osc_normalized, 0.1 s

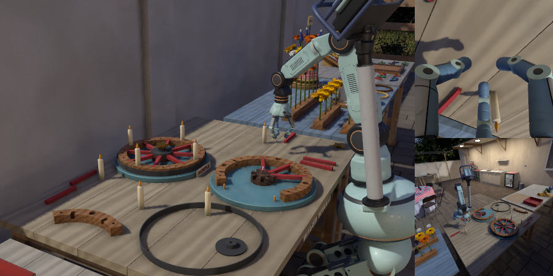R 348 -111 89, -2 1 -100, 99 15 -2, 40, tips 0 -28 147, 24 14 146, -24 14 147. Base. Camera -268 1702 753, 45 -83 -34, -88 -48 1

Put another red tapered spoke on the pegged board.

[0.014, -0.164, 0.003, 0.003, -0.004, -0.034, 0.43, 0.000, 0.000, 0.000, 0.000, 0.000, 0.000, 0.000, 0.000, 0.000, 0.000, 0.000, 0.000]
